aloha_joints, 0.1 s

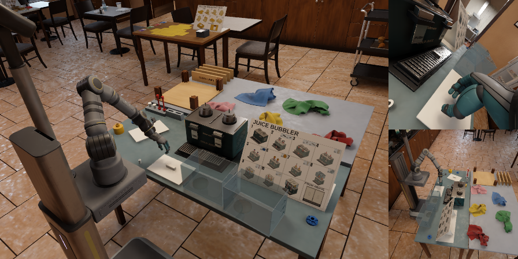R joints -61 45 -41 120 -16 36 133, 410 24 77, 14 -1 -99, 0 -100 1, 24, tips 13 21 104, 18 57 105, 4 58 105. Torso joints 574. Base. Camera -411 -896 1005, 63 54 -55, 61 -79 -7
[-1.060, 0.777, -0.711, 2.101, -0.273, 0.622, 2.314, 0.30, 0.013, 0.021, 0.104, 0.018, 0.057, 0.105, 0.004, 0.058, 0.105, 0.574, 0.000, 0.000, 0.000]

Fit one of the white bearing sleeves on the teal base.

[-1.166, 0.752, -0.628, 2.110, -0.210, 0.739, 2.378, 0.30, 0.013, 0.021, 0.104, 0.018, 0.057, 0.105, 0.004, 0.058, 0.105, 0.574, 0.000, 0.000, 0.000]
